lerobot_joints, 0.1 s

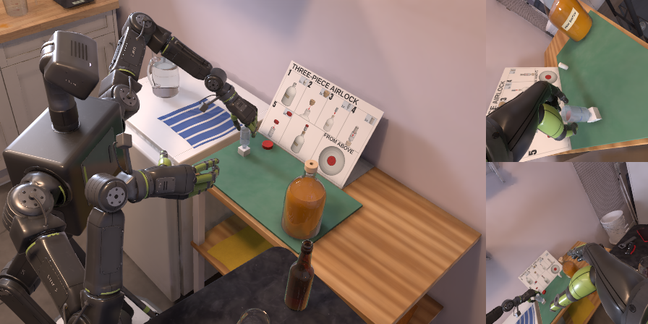R joints 65 34 -12 131 -100 83 -79, 366 -58 495, -7 95 -32, 100 7 -1, 96, tips 15 -12 123, 21 106 124, 4 106 125, -13 107 122, -28 104 102. L joints 45 112 -75 109 101 -18 -32, 338 562 116, 11 28 -95, -94 34 -1, 29, tips 15 -17 124, 15 -78 125, 6 -43 75, -10 -40 66, -21 -39 59. Torso joints 471. Base. Camera 695 -887 1266, -18 73 -66, 96 29 5
{"right_j1.pos": 65.5, "right_j2.pos": 34.4, "right_j3.pos": -11.6, "right_j4.pos": 131.2, "right_j5.pos": -99.5, "right_j6.pos": 83.5, "right_j7.pos": -78.9, "right_grip.pos": 100, "right_thumb_x.pos": 15.0, "right_thumb_y.pos": -12.0, "right_thumb_z.pos": 123.1, "right_index_x.pos": 21.1, "right_index_y.pos": 105.6, "right_index_z.pos": 124.2, "right_middle_x.pos": 3.9, "right_middle_y.pos": 106.2, "right_middle_z.pos": 125.3, "right_ring_x.pos": -12.5, "right_ring_y.pos": 106.7, "right_ring_z.pos": 121.6, "right_little_x.pos": -28.2, "right_little_y.pos": 104.4, "right_little_z.pos": 102.2, "left_j1.pos": 45.5, "left_j2.pos": 112.4, "left_j3.pos": -75.5, "left_j4.pos": 108.8, "left_j5.pos": 100.6, "left_j6.pos": -18.3, "left_j7.pos": -32.2, "left_grip.pos": 30, "left_thumb_x.pos": 14.8, "left_thumb_y.pos": -16.6, "left_thumb_z.pos": 124.0, "left_index_x.pos": 15.4, "left_index_y.pos": -77.8, "left_index_z.pos": 125.4, "left_middle_x.pos": 6.3, "left_middle_y.pos": -43.4, "left_middle_z.pos": 74.6, "left_ring_x.pos": -10.0, "left_ring_y.pos": -39.9, "left_ring_z.pos": 65.8, "left_little_x.pos": -21.2, "left_little_y.pos": -39.0, "left_little_z.pos": 59.3, "t1.pos": 470.6, "forward.pos": 0.0, "left.pos": 0.0, "turn_left.pos": 0.0}

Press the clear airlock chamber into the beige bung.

{"right_j1.pos": 65.5, "right_j2.pos": 34.4, "right_j3.pos": -11.6, "right_j4.pos": 131.2, "right_j5.pos": -99.5, "right_j6.pos": 83.5, "right_j7.pos": -78.9, "right_grip.pos": 100, "right_thumb_x.pos": 14.9, "right_thumb_y.pos": -11.9, "right_thumb_z.pos": 123.1, "right_index_x.pos": 21.1, "right_index_y.pos": 105.6, "right_index_z.pos": 124.3, "right_middle_x.pos": 3.9, "right_middle_y.pos": 106.2, "right_middle_z.pos": 125.3, "right_ring_x.pos": -12.6, "right_ring_y.pos": 106.7, "right_ring_z.pos": 121.6, "right_little_x.pos": -28.2, "right_little_y.pos": 104.3, "right_little_z.pos": 102.2, "left_j1.pos": 45.6, "left_j2.pos": 112.3, "left_j3.pos": -75.6, "left_j4.pos": 108.7, "left_j5.pos": 100.8, "left_j6.pos": -18.3, "left_j7.pos": -32.4, "left_grip.pos": 22, "left_thumb_x.pos": 14.8, "left_thumb_y.pos": -21.6, "left_thumb_z.pos": 124.0, "left_index_x.pos": 14.4, "left_index_y.pos": -72.8, "left_index_z.pos": 125.4, "left_middle_x.pos": 6.3, "left_middle_y.pos": -43.4, "left_middle_z.pos": 74.9, "left_ring_x.pos": -10.1, "left_ring_y.pos": -39.7, "left_ring_z.pos": 65.8, "left_little_x.pos": -21.6, "left_little_y.pos": -39.1, "left_little_z.pos": 59.5, "t1.pos": 470.6, "forward.pos": 0.0, "left.pos": 0.0, "turn_left.pos": 0.0}
